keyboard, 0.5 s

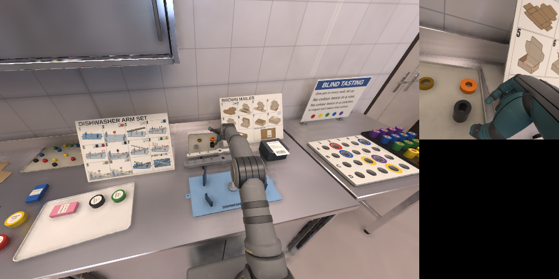R 48 569 727, -39 91 15, 43 3 90, 25, tips 12 14 104, 13 65 106, 5 37 63. Base. Camera 624, 0 61 80, 100 0 0

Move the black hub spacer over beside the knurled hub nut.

> d1 r1
